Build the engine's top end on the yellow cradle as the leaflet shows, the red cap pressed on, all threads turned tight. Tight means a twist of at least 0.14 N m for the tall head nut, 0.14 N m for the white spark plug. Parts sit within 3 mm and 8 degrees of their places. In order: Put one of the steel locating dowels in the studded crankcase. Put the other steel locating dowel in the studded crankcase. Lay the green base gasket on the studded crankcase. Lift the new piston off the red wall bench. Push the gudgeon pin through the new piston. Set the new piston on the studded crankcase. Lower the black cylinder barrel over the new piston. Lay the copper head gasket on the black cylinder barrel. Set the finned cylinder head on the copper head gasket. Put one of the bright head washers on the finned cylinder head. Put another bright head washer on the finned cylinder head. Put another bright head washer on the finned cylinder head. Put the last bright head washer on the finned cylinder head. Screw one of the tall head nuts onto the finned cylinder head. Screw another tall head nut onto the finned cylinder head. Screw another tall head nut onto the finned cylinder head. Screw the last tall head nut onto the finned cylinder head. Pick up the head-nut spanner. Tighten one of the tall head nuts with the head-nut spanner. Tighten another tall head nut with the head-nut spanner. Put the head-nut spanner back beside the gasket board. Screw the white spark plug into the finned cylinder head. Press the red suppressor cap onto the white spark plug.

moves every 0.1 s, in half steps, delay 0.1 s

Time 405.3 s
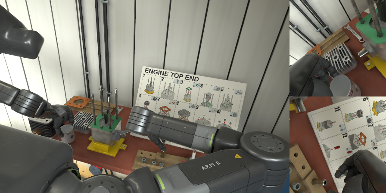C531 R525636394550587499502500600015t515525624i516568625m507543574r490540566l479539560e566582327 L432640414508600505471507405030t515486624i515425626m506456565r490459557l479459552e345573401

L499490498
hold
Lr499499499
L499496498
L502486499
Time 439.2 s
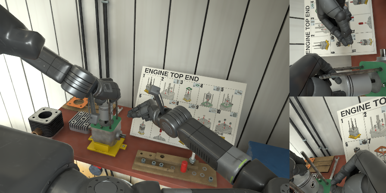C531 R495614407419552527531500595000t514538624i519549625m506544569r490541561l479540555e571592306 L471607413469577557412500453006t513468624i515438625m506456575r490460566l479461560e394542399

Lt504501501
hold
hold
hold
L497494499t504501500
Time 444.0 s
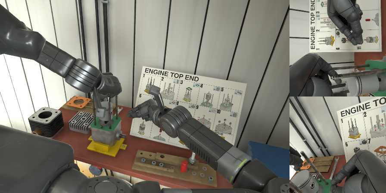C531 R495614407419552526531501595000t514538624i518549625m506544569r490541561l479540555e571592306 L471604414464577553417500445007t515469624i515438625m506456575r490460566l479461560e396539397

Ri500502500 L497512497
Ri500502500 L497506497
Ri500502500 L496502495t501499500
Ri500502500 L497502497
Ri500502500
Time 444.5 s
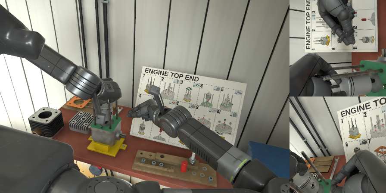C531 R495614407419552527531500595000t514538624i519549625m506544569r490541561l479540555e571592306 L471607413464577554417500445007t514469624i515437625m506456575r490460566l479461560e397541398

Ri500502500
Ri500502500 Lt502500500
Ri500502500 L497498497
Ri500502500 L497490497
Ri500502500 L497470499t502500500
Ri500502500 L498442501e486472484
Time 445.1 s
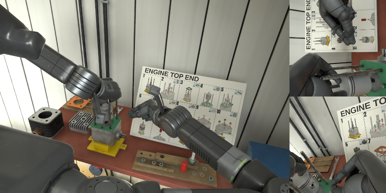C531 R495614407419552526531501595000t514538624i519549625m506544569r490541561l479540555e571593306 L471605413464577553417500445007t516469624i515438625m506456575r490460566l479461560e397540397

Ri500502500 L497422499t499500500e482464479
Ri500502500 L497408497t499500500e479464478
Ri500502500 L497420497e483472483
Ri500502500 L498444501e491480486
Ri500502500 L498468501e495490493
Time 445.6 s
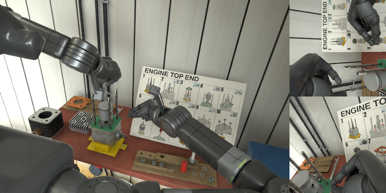C531 R495613407419552527531500595000t514538624i519549625m506544569r490541561l479540555e571592306 L471586413464577553417500445007t515469624i515438625m506456575r490460566l479461560e392532392

Ri500502500
Ri500502500
Ri500502500
Ri500502500
Ri500502500 Lt500502501i500496501
Ri500502500 Lt499517502i499481501m499496512r500500505l500500501
Ri500502500 Lt499541498i498454494m498473534r498491529l501502513
Ri500502500 Lt500554488i504447487m496436538r496457547l497481540
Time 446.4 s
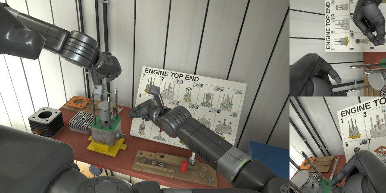C531 R495614407419552526531500595000t514538624i519549625m506544569r490541561l479540555e571592306 L471585413464577553417500445014t515473626i515432626m506456577r490460567l479461560e392532392

Lt498548483i503455482m498422520r494420535l492439539
Li505476487m500444501r496424511l488417510
Lt501513490i504488492m501475493r502451491l493437487
Lm501490495l499472483
Lt502503497r503492495l501492492
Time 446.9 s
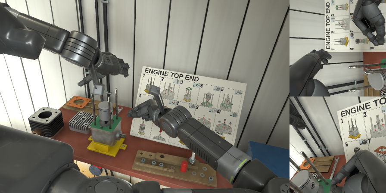C531 R495614407419552526531500595000t514538624i519549625m506544569r490541561l479540555e571592306 L471585413464577553417500445096t514535609i520371608m504375611r486374608l468381590e392532392

Rt500501499i500507501 Lt500501498l501496495
Rt500488502i499528504m499502512r500499505l500500501 Lt500501499l500497496
Rt500453500i498554499m498523538r499505529l501498514 Ll499497496
Rt500436490i502573486m497563544r496540552l499514541
Rt499444485i504558481m499577527r496581540l493555545
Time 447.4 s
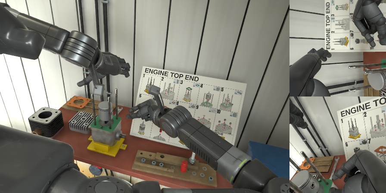C531 R495614407419552526531500595044t514510627i517585629m505553596r490540580l480538564e571592306 L471585413464577553417500445096t515536606i521370607m504370608r488369605l470377586e392532392

Rt499467484i504531484r498577516l489583516
Rt500485489i501508493r502546494l492567491
Ri500504495m500513494r502514494l498531482
Rt500497496r501511494l501509491
Rt502499498i500502497l500504495
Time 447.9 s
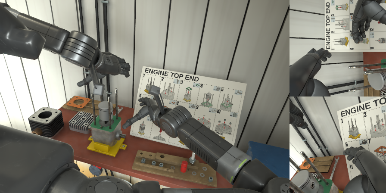C531 R495614407419552526531500595096t514464608i521629610m504624611r488622609l469620590e571592306 L471585413464577553417500445096t515536606i521370607m504370608r488369605l470377586e392532392

Rt501504504i500495504m500497504r500501501l500501499 L494498500499498496500t500495504i500505504m500505504r500505504l501502502
Rt501503502i500493505m500499501 L488502502495496493500t500497502i500502501m500501500
Ri500495503m500499501r500498502 L477508506489494487500t500499501i500502501m500501501r500502502
Rt500502500m500499500r500498501 L465514510483490481500t500500501r500501501
R492494501t500505503i500498501m500498502 L456516513479486476500t500498502i500502502m500502502
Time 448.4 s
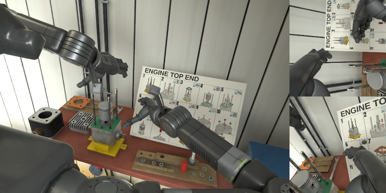C531 R496614407419552527531500595096t515466609i521624612m504628610r488627608l471621588e571592306 L468586414468582548419502442096t515534609i521373609m504372610r488373608l471381591e385534395

R484488501501500496500t500502502i500500499m500501500 L455518511478484474500i500502503m500503503l499497497
R468478505499498490500t500502502i500498501m500499500 L455518511478486474500t500497502i500500501m500501501
R451466511499500484500t500499500i500501499m500499501 L455520511476486474500t500500501i500501501m500501501e432532511
R432452517498500477500t500501500i500500501m500498501e483482584 L454520514476486474500
R415442519497500473500t500504502i500498501m500498501e470468610 L452522515478484474500t500501500
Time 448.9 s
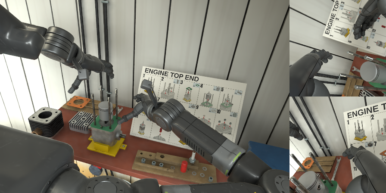C531 R488609409424559526531499595096t515469611i521624612m504626612r488626608l471621588e569591318 L458592416484595526428507431096t515531611i521375611m504374612r488374609l470379588e367543399

R408438521496500472500t500499500i500501500m500499501e456454623 L450524515480486473500
R406436522496500470500e442442626 L446528515480486473500
R405436520496500470500t500497499e429428618 L441530514480486473500
R405436520496500470500 L438534515480486473500
R407442520496500472500 L434538517481488471500
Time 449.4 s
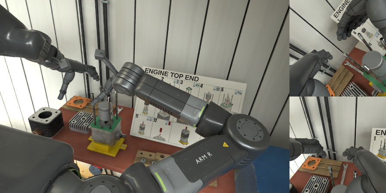C531 R465594415442578523530494595096t515468612i521625612m504625613r488626608l471621588e552575349 L445600420506600507440509420096t515532611i521375611m504374612r488374609l470379588e345557397

R409452519498500475500 L426544519485488469500
R415470519499500479500 L421550521487486469500
R422494519502500487500e420464549 L416556521487486469500
R431524515 L416558521486488467500
R439550513505498502500 L416558521486488467500
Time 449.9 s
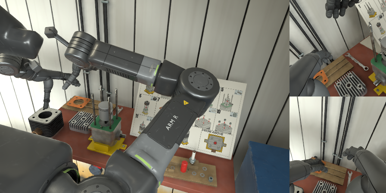C531 R443587421457588522529490595096t515468612i521625612m504625613r488626608l471621588e530563365 L425613425534594496453513413096t515532611i521375611m504374612r488374609l470379588e320576380

R445572513505498509500 L419556522487488469500
R448584514506498513500 L417556523487488469500
R448588514507498514500e471568525 L422554519489488470500
R447590512507498514500e467568522 L429548516491488474500
R447590512505498515500e464572519 L447536512493490479500
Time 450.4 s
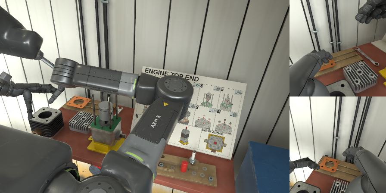C531 R428607425449583525528488595096t515468612i521625612m504625613r488626608l471621588e522579372 L405628431560580491467515407096t515532611i521375611m504374612r488374609l470379588e308584361

R447590512505498515500e465576514 L465524510495494487500
R451584511506498513500e463574509 L482512504498498494500
R456574509506498511500e464566506
R468554505505500509500e471550502
R480536503502500506500 L503498497500500500500
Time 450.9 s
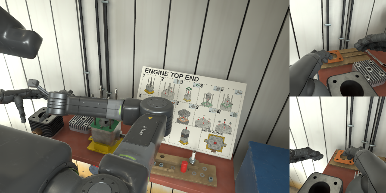C531 R414629428440575528527487595096t515468612i521625612m504625613r488626608l471621588e513596374 L398633433567574491472514405096t515532611i521375611m504374612r488374609l470379588e307585359

R490516501501500504500 L503496497
hold
R501498497
R501498497
hold
hold
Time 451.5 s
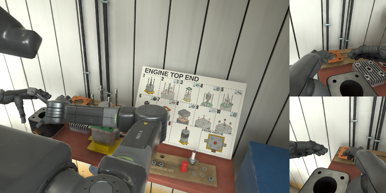C531 R412633429439574528528487595096t515468612i521625612m504625613r488626608l471621588e512599374 L398633433567574491472514405096t515532611i521375611m504374612r488374609l470379588e307585359

hold
R504496499 L505496496
R506496498
L505496496500500500500
R501498497
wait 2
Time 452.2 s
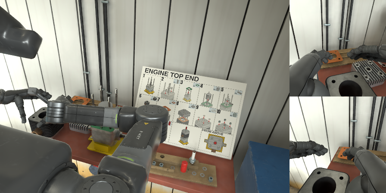C531 R412633429439574528528487595096t515468612i521625612m504625613r488626608l471621588e512599374 L399633433567574491472514405096t515532611i521375611m504374612r488374609l470379588e307585359

R501504497 L501504497
R501512497 L501512497
R501526497 L501526497
R503534497 L501534497
R503536497e497520497 L501536497
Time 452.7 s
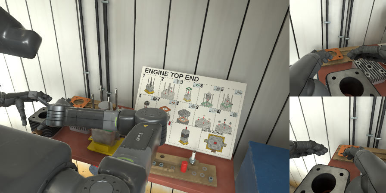C531 R412637429439574528528487595096t515468612i521625612m504625613r488626608l471621588e512601374 L399637433567574491472514405096t515532611i521375611m504374612r488374609l470379588e307585359

R501532497 L501532497
R501522497 L502522499
R501512496 L501514497
R501506497 L501506497
hold
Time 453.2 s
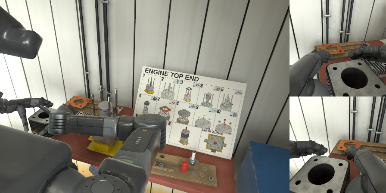C531 R412644429439574528528487595096t515468612i521625612m504625613r488626608l471621588e512606373 L398644433567574491472514405096t515532611i521375611m504374612r488374609l470379588e308586362

hold
Rt500503502i500496503m500498502r500499501l501498503 Lt500498502i500503502m500502502r500503502l501503503
Rt500506504i500493505m500495504r500496503l501495505 Lt500495503i500505504m500505504r500505504l501505505
Rt500505503m500495504r500496503 Lt500495503i500505504m500505504r500505504
Ri500494504m500495504r500496503l501496503 Li500505504m500505504r499505504l501504504
Ri500494504m500495504r500497503l500496504 Li500505504m500505504r499505504l500504504
